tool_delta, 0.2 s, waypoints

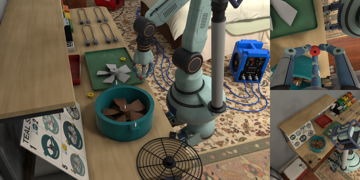R 44 687 971, 0 100 0, 89 0 -45, 24, tips 0 -20 146, 18 9 146, -17 10 146. Base. Camera 772, 1 62 78, 100 -1 0

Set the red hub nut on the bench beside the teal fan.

R502500549500500503485t500509496i489492494m510494495 B500500500
